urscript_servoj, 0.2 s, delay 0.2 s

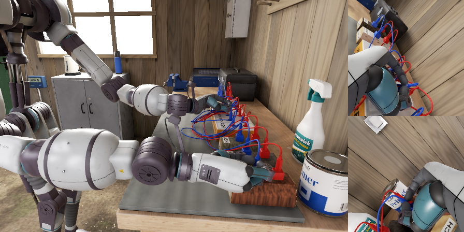R joints 33 30 -9 69 42 -13 71, 902 -434 101, 77 60 -21, 61 -79 1, 0, tips 28 46 135, 28 70 136, 9 56 78. L joints 46 1 -44 64 -51 -69 164, 916 13 108, 96 -14 -23, -14 -99 0, 0, tips 23 -47 134, 28 -70 138, 9 -56 76. Torso joints 567. Base. Camera 741 -882 377, -9 94 -33, 100 9 0
servoj([0.5678, 0.5170, -0.1645, 1.2109, 0.7373, -0.2211, 1.2354]) # right
rq_move(255) # right
set_thumb([0.028, 0.046, 0.135]) # right
set_index([0.028, 0.070, 0.136]) # right
set_middle([0.009, 0.056, 0.078]) # right
servoj([0.8075, 0.0146, -0.7759, 1.1219, -0.8828, -1.2089, 2.8675]) # left
rq_move(255) # left
set_thumb([0.023, -0.047, 0.134]) # left
set_index([0.028, -0.070, 0.138]) # left
set_middle([0.009, -0.056, 0.076]) # left
set_torso([0.567])
set_base([0.000, 0.000, 0.0000])

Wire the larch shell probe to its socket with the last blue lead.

servoj([0.5718, 0.5194, -0.1767, 1.1958, 0.7465, -0.2127, 1.2310]) # right
rq_move(254) # right
set_thumb([0.028, 0.068, 0.120]) # right
set_index([0.031, 0.049, 0.122]) # right
set_middle([0.009, 0.055, 0.078]) # right
servoj([0.8284, 0.0004, -0.7753, 1.0533, -0.9070, -1.1766, 2.9178]) # left
set_thumb([0.025, -0.060, 0.128]) # left
set_index([0.030, -0.056, 0.130]) # left
set_middle([0.009, -0.056, 0.078]) # left
set_torso([0.565])
